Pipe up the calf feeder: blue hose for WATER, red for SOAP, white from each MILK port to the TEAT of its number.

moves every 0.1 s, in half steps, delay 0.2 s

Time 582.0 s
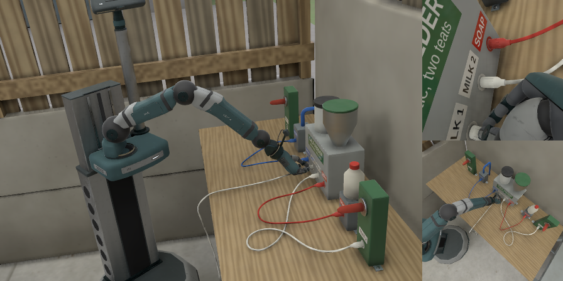C524 R576721650576543548514563423000t517543622i517557624m507545563e459630656

hold
hold
hold
hold
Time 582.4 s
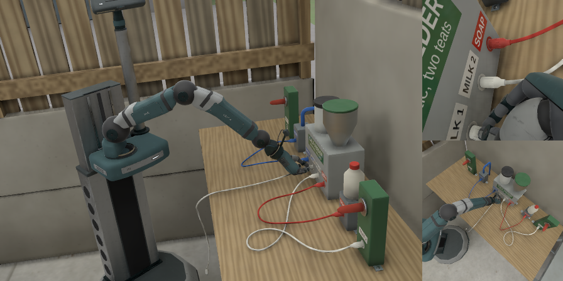C524 R575721650576543548514563423000t517543622i517557624m507545563e459630656

hold
hold
hold
hold
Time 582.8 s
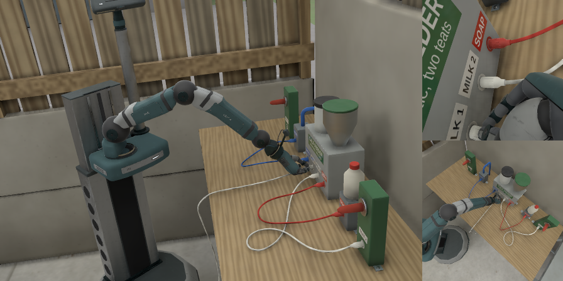C524 R575721650576543548514563423000t517543622i517557624m507545563e459630656

hold
hold
hold
R501500502500500500500
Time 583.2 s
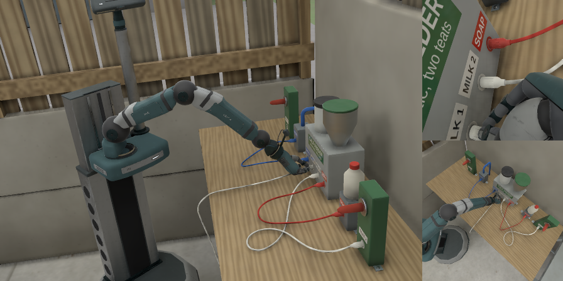C524 R575721650576543548514563423000t517543622i517557624m507545563e459630656

hold
R501502502
hold
hold
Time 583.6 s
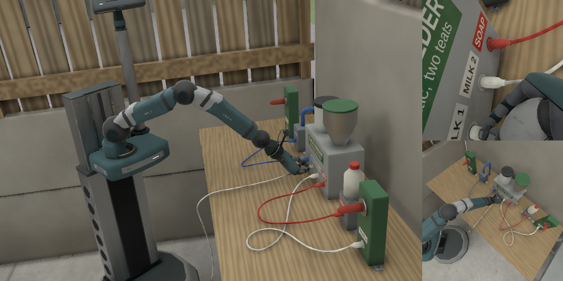C524 R576721650577543548514562423000t516543622i516557624m507545563e459630656

R500500500
hold
hold
hold
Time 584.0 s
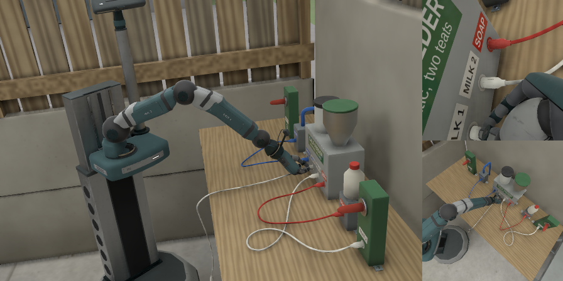C524 R576721650576543548514562423000t516543622i516557624m507545563e459630656

R499504503t504530482i507466479
R498510505501500502500t502516492i504479489m500500502
R496514506t499495501i500499499m500499507
R496514506499498503500t498484503i498510501m499499510
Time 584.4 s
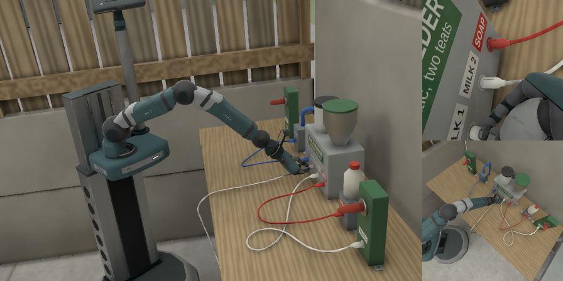C524 R575721650577543548514563423000t517543622i517557624m507545563e459630656

Rt497482503i497512502
Rt496482502i498513501m500500505
R501502502i499506500m500500502
Rt500499500i500501500
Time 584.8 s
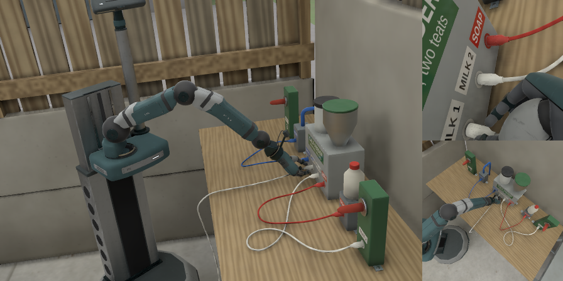C524 R575723651576544549513562423014t515527624i515567626m506544573e460631656

R496498497t500503500i500498500m500500501
R485494492500502500500
R475488486
R466482481500504500500
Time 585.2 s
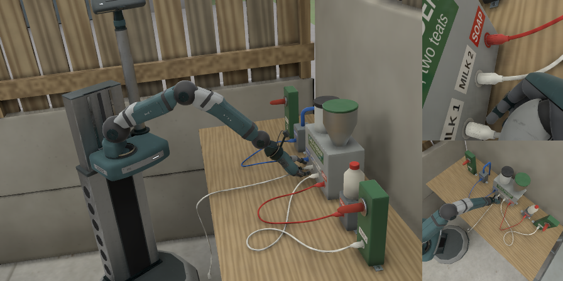C524 R574723650576544548513563423015t515526624i515567625m506544574e459629656

R459482480500504500500
R456480479500504500500
R463484483500504500500
R479492490
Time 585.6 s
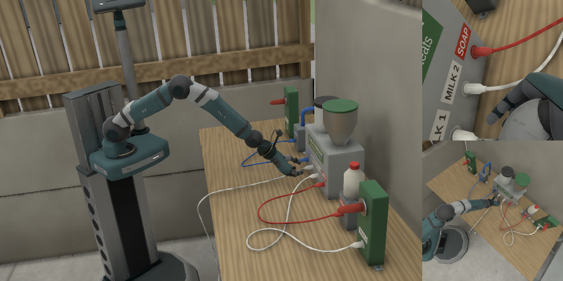C524 R565718645578543546511562423014t515526624i515567625m506544574e455621654

hold
hold
hold
hold
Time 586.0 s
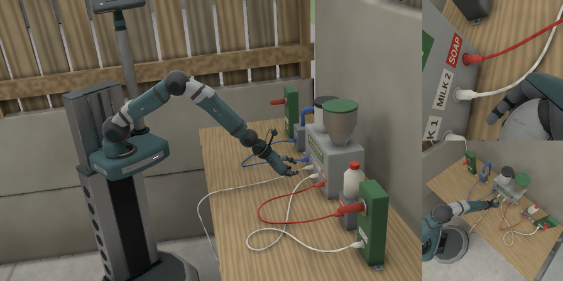C524 R563718644578543545510563423014t515526624i515567625m506544574e453619654

hold
hold
R487468500
R474440502498498501500
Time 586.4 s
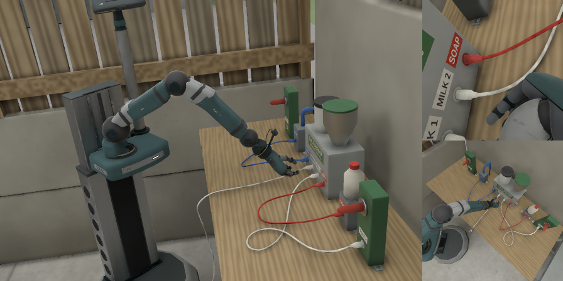C524 R563718644578544546510563423014t515526624i515567625m506544574e453619654

R469440520489488501500
R474460537482476500500
R483478546478472500500
R486490549478470500500
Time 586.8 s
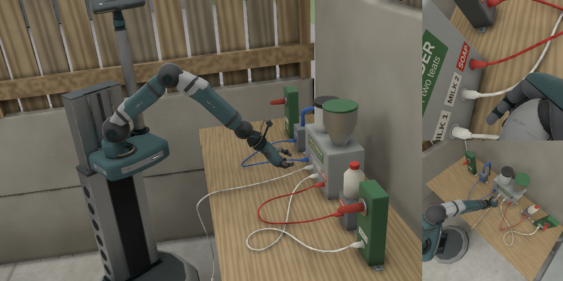C524 R557707648574547549517557420014t515526624i515567625m506544574e446609656

R486496549477470498500
R488498548477470498500
R487498551477470498500
R486498549477470498500
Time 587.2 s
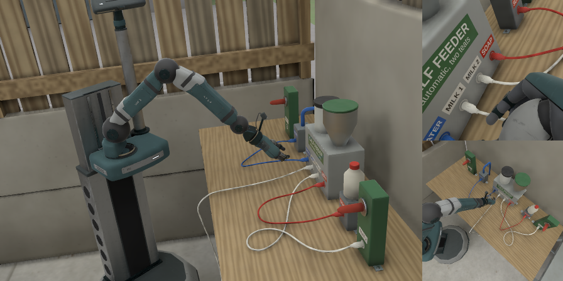C524 R554706658562556555536542417014t515526624i515567625m506544574e444607659

R485498547477470498500
R485496547477472498500
R484498548477472498500
R484498548476472496500
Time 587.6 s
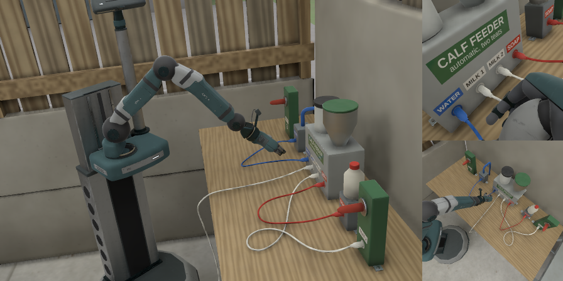C524 R550706670549566557557525422014t515526624i515567625m506544574e442605663

R483498546476472496500
R481498547476472496500
R480496546478472495500
R480498546478472495500
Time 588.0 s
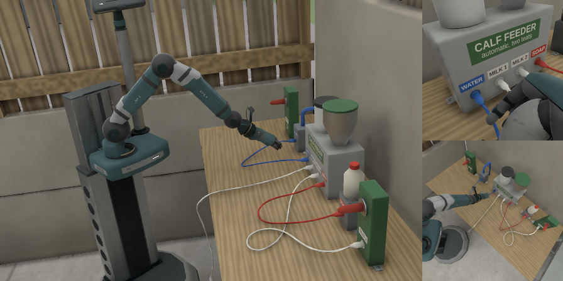C524 R546706678540574554572511431014t515526624i515567625m506544574e441603666

R480498546476472496500
R480498546475470494500
R479498544477472494500
R476498543477472494500
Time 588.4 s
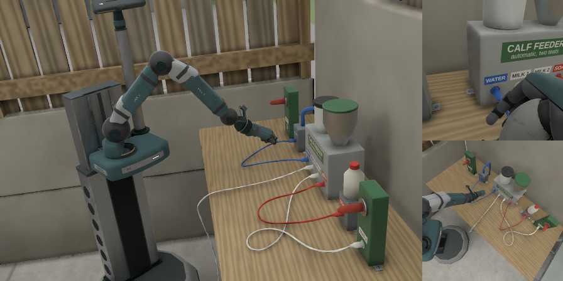C524 R541705687532582548585497448014t515526624i515567625m506544574e438601669

R476498543477472494500
R476498543477472494500
R474498542477472494500
R474498542477472494500
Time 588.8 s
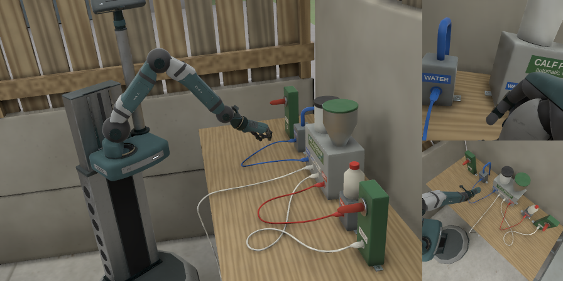C524 R536705696527588539594485468014t515526624i515567625m506544574e436599673

R474498542476472492500
R474498542476472492500
R473500540478474491500
R470500539478474491500
